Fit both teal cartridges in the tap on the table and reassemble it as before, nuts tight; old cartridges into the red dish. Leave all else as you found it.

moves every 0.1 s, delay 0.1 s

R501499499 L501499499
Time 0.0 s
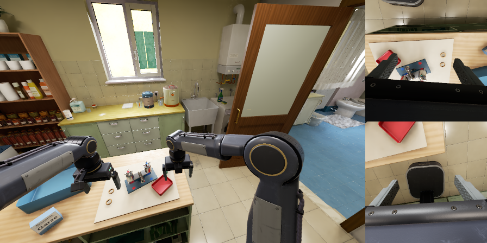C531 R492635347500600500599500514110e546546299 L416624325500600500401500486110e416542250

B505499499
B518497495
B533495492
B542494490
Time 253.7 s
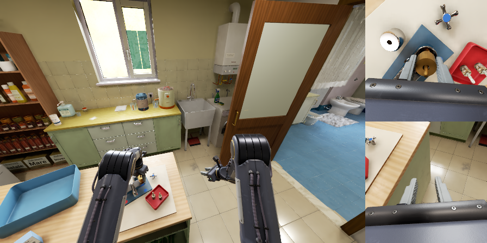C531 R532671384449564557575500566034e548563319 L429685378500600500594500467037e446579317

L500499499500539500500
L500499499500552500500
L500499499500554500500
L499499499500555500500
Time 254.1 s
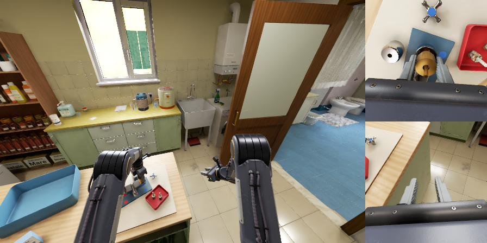C531 R532671384449564557575500566034e548563319 L429685378500600500568500427036e442578317

L499499499500555500500
L499499499500554500500
L499499500500554500500e479503499
L499499500500555500500
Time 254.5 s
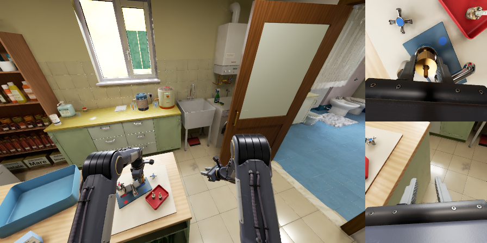C531 R532671384449564557575500566034e548563319 L429685378500600500494500400036e435578316

L499499500500555500500
L499499500500554500500
L500499500500555500500
L500499500500554500500
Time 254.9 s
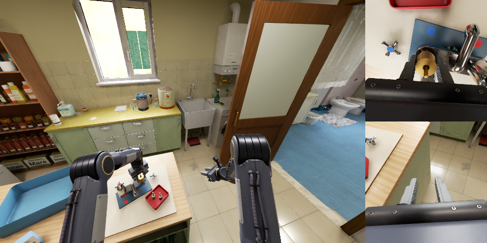C531 R532671384449564557575500566034e548563320 L429685378500600500423500437036e427579315

L500499500500555500500
L500499500500555500500
L500499500500556500500
L500499500500556500500
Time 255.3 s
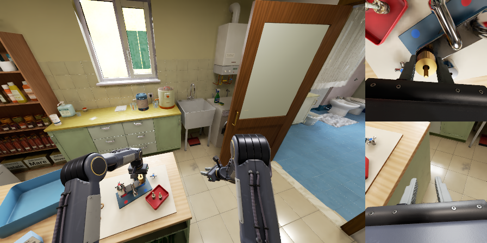C531 R532671384449564557575500566034e548563320 L429685378500600500401500511036e421581314

L500499500500555500500
L500499500500554500500
L501499500500556500500
L501499500500555500500
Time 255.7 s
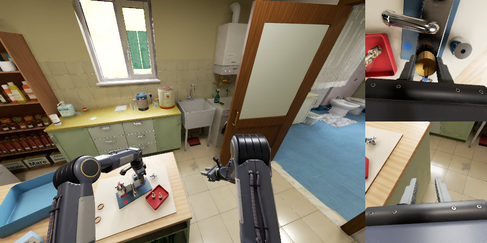C531 R532671384449564557575500566034e548563320 L429685378500600500441500581036e415583313

L501499500500555500500
L501499500500555500500
L501499500500555500500
L501499500500554500500
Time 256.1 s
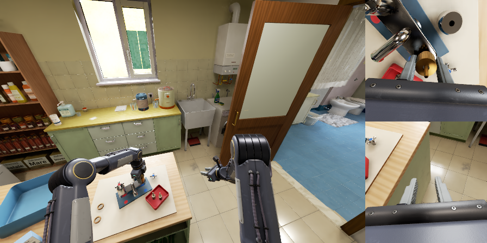C531 R532671384449564557575500566034e548563320 L429685378500600500519500598036e411587313

L501499499500554500500
L501499499500554500500
L501499499500555500500e490511499
L501499499500556500500
